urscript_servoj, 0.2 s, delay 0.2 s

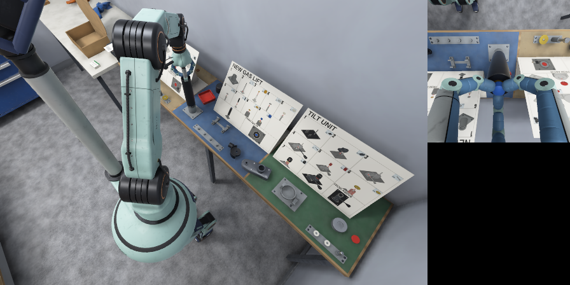R joints -42 30 84 -6 61 -15, 407 371 266, 0 0 -100, 50 87 0, 14, tips 0 -15 131, 13 7 131, -14 7 131. Torso joints 284. Base. Camera 19 -291 936, 31 39 -87, 73 -68 -4
servoj([-0.7384, 0.5246, 1.4604, -0.0976, 1.0648, -0.2648])
rq_move(229)
set_thumb([0.000, -0.015, 0.131])
set_index([0.013, 0.007, 0.131])
set_middle([-0.014, 0.007, 0.131])
set_torso([0.284])
set_base([0.000, 0.000, 0.0000])

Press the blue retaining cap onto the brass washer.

servoj([-0.7387, 0.5227, 1.4566, -0.0967, 1.0750, -0.2648])
rq_move(235)
set_thumb([0.000, -0.016, 0.131])
set_index([0.014, 0.007, 0.132])
set_middle([-0.015, 0.007, 0.132])
